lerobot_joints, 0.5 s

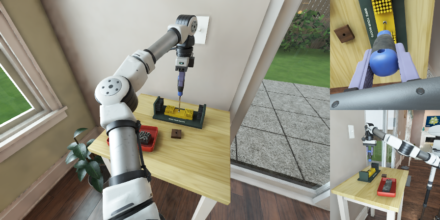R joints -10 109 76 63 78 110 62, 789 -238 217, 1 -1 -100, 88 -48 1, 32. Torso joints 499. Base. Head -14 38. Camera 253 -21 503, 76 -19 -62, -25 -97 0
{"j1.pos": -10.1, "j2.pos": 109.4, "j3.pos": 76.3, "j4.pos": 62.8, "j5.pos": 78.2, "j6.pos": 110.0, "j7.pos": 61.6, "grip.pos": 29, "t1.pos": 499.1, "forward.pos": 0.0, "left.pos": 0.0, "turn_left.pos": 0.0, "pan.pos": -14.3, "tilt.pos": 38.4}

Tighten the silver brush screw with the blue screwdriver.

{"j1.pos": -10.2, "j2.pos": 109.0, "j3.pos": 75.9, "j4.pos": 63.0, "j5.pos": 78.4, "j6.pos": 110.1, "j7.pos": 116.4, "grip.pos": 20, "t1.pos": 499.2, "forward.pos": -0.1, "left.pos": -0.1, "turn_left.pos": 0.0, "pan.pos": -14.2, "tilt.pos": 38.5}
